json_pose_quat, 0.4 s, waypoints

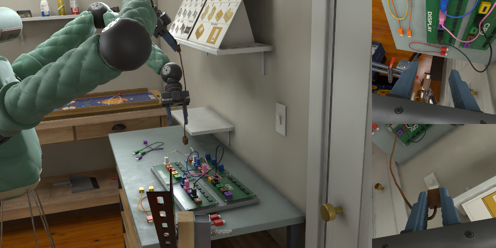R 680 -127 598, 60 1 -80, 28 93 23, 19. L 703 -28 295, -8 -55 -83, 99 -13 0, 49. Base. Camera 262 -1561 745, 28 92 -28, 95 -31 -5
{"right": {"position": [0.680, -0.127, 0.598], "rotation": [0.311, 0.170, 0.933, 0.064], "gripper": 0.019}, "left": {"position": [0.703, -0.028, 0.295], "rotation": [0.190, 0.719, 0.632, -0.220], "gripper": 0.049}, "base": [0.000, 0.000, 0.000]}

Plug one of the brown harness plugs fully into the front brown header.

{"right": {"gripper": 0.000}}
